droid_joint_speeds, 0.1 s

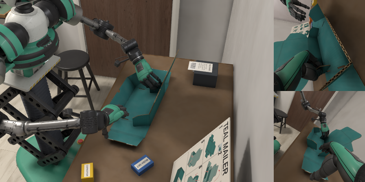R joints 57 56 -44 85 116 -76 -69, 515 -222 90, 2 27 -96, 9 96 27, 88, tips 15 -5 124, 21 98 126, 4 98 126, -13 99 122, -28 98 105. L joints 43 40 -45 108 38 -52 -35, 580 106 42, 61 19 -77, -31 95 -2, 0, tips 14 -39 123, 21 -50 125, 5 -51 124, -12 -52 121, -27 -49 109. Torso joints 227. Base. Camera 870 -901 861, -27 73 -63, 94 33 -2

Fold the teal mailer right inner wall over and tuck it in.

[0.00, 0.00, 0.00, 0.00, 0.00, 0.00, 0.00, 0.08, 0.000, 0.000, 0.000, 0.000, 0.000, 0.000, 0.000, 0.000, 0.000, 0.000, 0.000, 0.000, 0.000, 0.000, 0.000, 0.00, 0.00, 0.00, 0.00, 0.00, 0.00, 0.00, 1.00, 0.000, 0.000, 0.000, 0.000, 0.000, 0.000, 0.000, 0.000, 0.000, 0.000, 0.000, 0.000, 0.000, 0.000, 0.000, 0.000, 0.000, 0.000, 0.00]
